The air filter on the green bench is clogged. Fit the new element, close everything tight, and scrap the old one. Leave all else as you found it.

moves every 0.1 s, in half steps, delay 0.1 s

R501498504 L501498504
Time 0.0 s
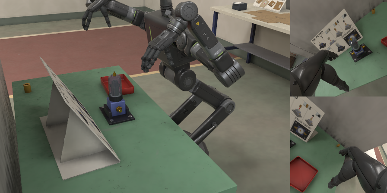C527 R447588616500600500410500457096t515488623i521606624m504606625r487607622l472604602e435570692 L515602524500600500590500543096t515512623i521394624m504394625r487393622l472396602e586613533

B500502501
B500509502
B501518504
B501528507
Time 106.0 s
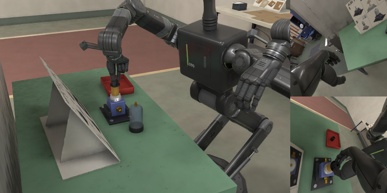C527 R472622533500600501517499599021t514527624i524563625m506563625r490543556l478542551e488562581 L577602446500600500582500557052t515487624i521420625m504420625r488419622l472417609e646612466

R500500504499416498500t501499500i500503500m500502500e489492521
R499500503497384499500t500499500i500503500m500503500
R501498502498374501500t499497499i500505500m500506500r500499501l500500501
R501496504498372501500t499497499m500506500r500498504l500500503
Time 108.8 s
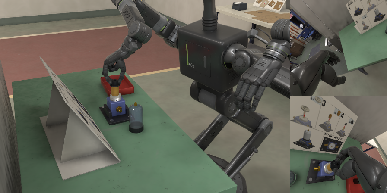C527 R472623534500600500401500516019t515530624i524564625m505562625r490540560l479539554e480553607 L577602446500600500582500557052t515487624i521420625m504420625r488419622l472417609e646613466

R499498503500628500500i498492498m500492497l500501498e534520406
R497498503500626500500t503518495i498493498
R497498503500628500500t503517495m500493497r499501499l500501499
R497498503502628499500t503516496i499494499m500494498l500501499e511542443
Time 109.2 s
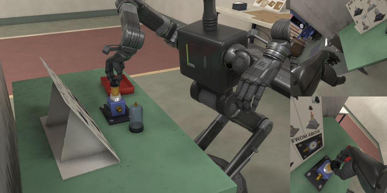C527 R473623533500600500445500584019t514529624i524564625m505562625r490541557l479541552e486556590 L577602446500600500582500557052t515487624i521420625m504420625r488419622l472417609e646612466

R498498505500626500500t503514496i499495499m500495498e514528452
R498498505500600500500t501507498i500498499m500498499e513516467
R498498505500556500500t501500500i500501500m500500499r501499500l500499501
R498498505500492500500t501499500m500501500e499504496
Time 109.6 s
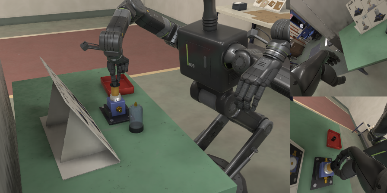C527 R472623533500600500515500599020t513528624i524564625m505562625r490542557l478541551e488562581 L577602446500600500582500557052t515487624i521420625m504420625r488419622l472417609e646612466

R498498505500432500500t502499500i500502500m500501500e494492517
R500498504500390500500t501499500i500503500m500502500
R501498504500376500500t501498500i500504500m500503500e500460540
R503498503500372500500t500497499i500505500m500507500r499500503l501499502
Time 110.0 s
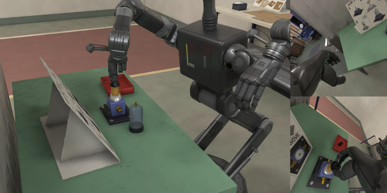C527 R472623534500600500470500596026t515524624i524567625m505564625r491541557l478540552e487560584 L577602446500600500582500557052t515487624i521420625m504420625r488419622l472417609e646612466

R503498501500374500500r500499504l501499504
R501498502500374500500t500498500m501505500r500500507l500499503
R501498502500374500500r500500505l500500502
R501496502500376500500t500500501l500500502
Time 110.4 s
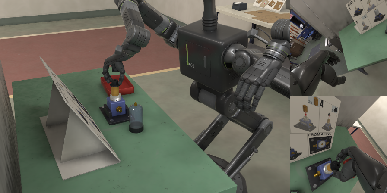C527 R472623534500600500409500541034t514522624i524571625m506571625r491540563l478539556e484553596 L577602446500600500582500557052t515487624i521420625m504420625r488419622l472417609e646612466

R501496502499376498500r500500502
R501498504499374498500r500500502l500500502
R500498504499374498500t501501500i500501501l500500503e452544612
R500500504498380501500t501506500i500497501m500496501
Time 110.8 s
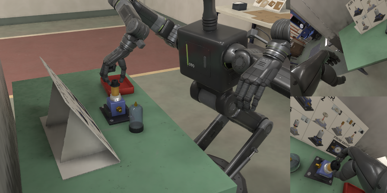C527 R472623534500600501408501460034t514522625i524571625m506571625r490540566l478539558e475556616 L577602446500600500582500557052t515487624i521420625m504420625r488419622l472417609e646613466

R499498503498386501500m500496500
R499500503497404499500t500506500i500494500m500495500
R496498501497442499500t500505500i500494500m500494500
R498498501497478499500t500505499i500496499m500497499l501500499
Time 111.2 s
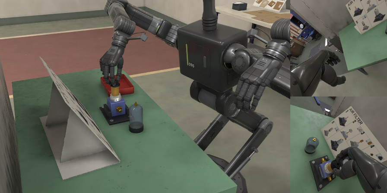C527 R472623534499600500456500410024t515528625i524567626m506567625r490540566l478539560e468566633 L577602446500600500582500557052t515487624i521420625m504420625r488419622l472417609e646613466

R501498502t501513496i499493498m500494498r500500497l501500498
Rt502520493i498491497m500493496l501500497
Rt501517494i499493497m500494497r500500497
Rt501512496i499493498m500495498r500500497l501500497
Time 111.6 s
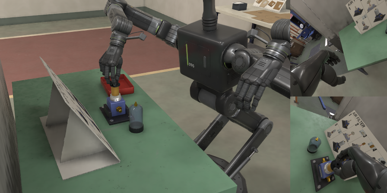C527 R472623534499600500460499408019t515530624i524565625m506565625r491540564l479539557e467568634 L577602446500600500582500557052t515487624i521420625m504420625r488419622l472417609e646613466

Rt501511497
R501496502502500499500t501513496m499494498r500500497l500500498
Rt501514496i499492498r500500497l500500498
R501496502l500500498
Rr499501497l500501498
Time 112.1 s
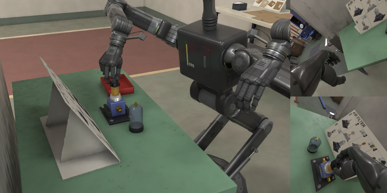C527 R472623534500600500460500408020t515530624i524565625m506564624r491540560l479539554e467568634 L577602446500600500582500557052t515487624i521420625m504420625r488419622l472417609e646613466

hold
hold
R501496502500528500500t501513497i499493499m500495499r500501499l500501499e510476488
R501496502500566500500
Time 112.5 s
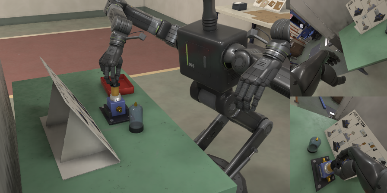C527 R472623534500600500460500408020t515530624i524565625m506564624r490541557l479540552e467568634 L577602446500600500582500557052t515487624i521420625m504420625r488419622l472417609e646613466

R501496502500596500500
R501498502500612500500t502512497i498494498r500501499l500501499e541438414
R499498503501620502500t502511497m500496498
R499498503501626502500t503510497i499495498r500502499
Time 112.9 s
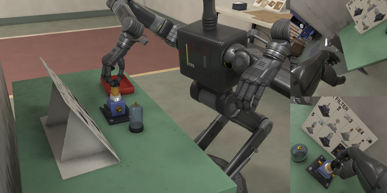C527 R472623533501600500413501450020t514530624i524564626m506564625r490542556l478542551e472559624 L577602446500600500582500557052t515487624i521420625m504420625r488419622l472417609e646613466

R499498503501628502500m500497499
R499496503500628500500e548486388
R500496504502626499500t502513497m500496499
R500496504502626499500t503514496i499494498
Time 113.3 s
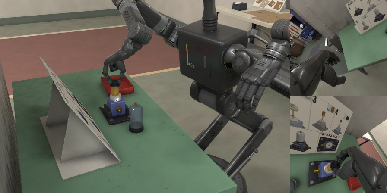C527 R472623533500600499405500531020t514529624i524564625m506564625r490543556l478542551e481553603 L577602446500600500582500557052t515487624i521420625m504420625r488419622l472417609e646612466

R500498504502626499500
R498498505500626500500i499495499e520534428
R498498505500626500500
R498498505502626499500e514534452
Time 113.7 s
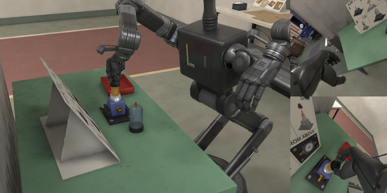C527 R472623533500600500449500586020t514529624i524564625m506564625r490543556l478542551e486557588 L577602446500600500582500557052t515487624i521420625m504420625r488419622l472417609e646612466

R500498504501610497500t502508498i499497499m500498499e515522460
R500496504499570498500t500501500i500499500m500499500
R500496506499512498500t500499500i500501500m500501500
R500498506499448498500t501498500i500502500m500501500e490500512
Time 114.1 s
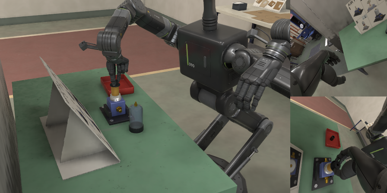C527 R472623533500600500518500598021t514528625i524564625m506564625r490543556l478542551e489562581 L577602446500600500582500557052t515487624i521420625m504420625r488419622l472417609e646612466

R500498504500400500500t501499500i500503500m500503500
R501498502500378500500t501499500i500503500m500503500
R501496502500374500500t500496500i500505500m500506500r500498502l500499502
R501498504500376500500t500496499r500499504l500499503
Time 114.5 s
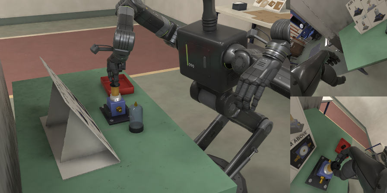C527 R472623534500600500456500590027t515525625i524567625m506567625r490543556l478542551e487559585 L577602446500600500582500557052t515487624i521420625m504420625r488419622l472417609e646612466

R501498504500374500500r500498507l501498506
R501498502500374500500t500499500l500499503
R501498502500376500500t500501500i500501500m501500500r500500504l501498503e465490594
R501498502499376498500r500500502l501499503
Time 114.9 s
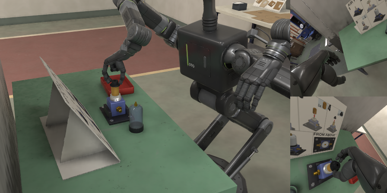C527 R472623534500600501404500527035t515521624i524571625m506571625r490541563l478540556e483554599 L577602446500600500582500557052t515487624i521420625m504420625r488419622l472417609e646612466

R501498504499376498500r500500502l501499503e456518610
R501498504499374498500
R500498504498376501500t500504500i500495500m500496500r500499502l500500501
R499500503497384499500m500495500
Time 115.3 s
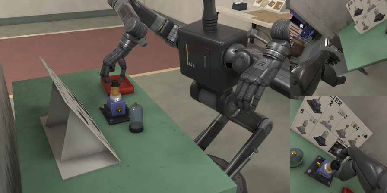C527 R472622534500600501415501447034t515522624i524571625m507571625r490541565l479539559e474556620 L577602446500600500582500557052t515487624i521420625m504420625r488419622l472417609e646613466

R497500503497396499500t500504500i500495500m500495500e468560569
R498498501497432499500t500504500i500495500m500495500
R498496501497468499500m499500500
R501498502t500503500i499500500m500501500
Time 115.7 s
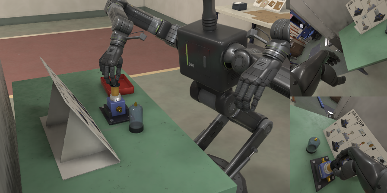C527 R472622534499600500457500410024t515527624i524566626m507566625r490540566l479539559e468567634 L577602446500600500582500557052t515487624i521420625m504420625r488419622l472417609e646613466

Rt501503499i499497499m500498499
Rt502512497i499493498m500493498r500501498l500500498
Rt502513497i499491498m500492498r500500497l501500497
Rt501513497
R500500504t501514496i499492498r500500497l501501497
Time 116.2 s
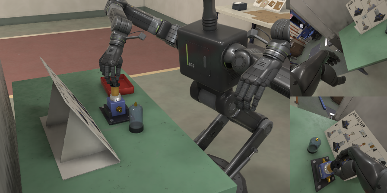C527 R472622533500600500460500408020t515529624i524564625m506564625r491540564l479539558e467568634 L577602446500600500582500557052t515487624i521420625m504420625r488419622l472417609e646613466

Rt501513497r500500497
Rt501511497i499493498l500500498
Rr499500497l500500498
Rl500500498
Rr500501497l500501498
R500500504502518499500
